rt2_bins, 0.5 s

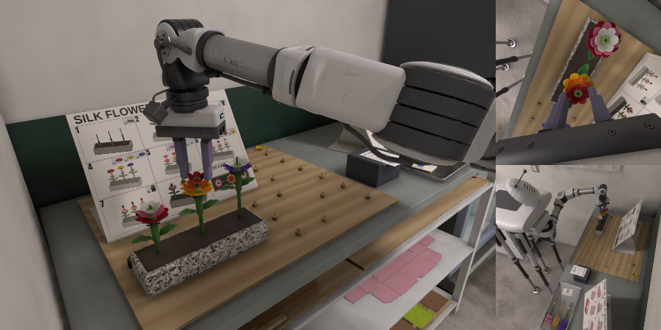R 568 443 199, 0 0 -100, 74 67 0, 34. Base. Camera 73 671 443, 75 -52 -40, -58 -81 -4

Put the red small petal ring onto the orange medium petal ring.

0 128 128 121 128 128 128 142 128 128 128
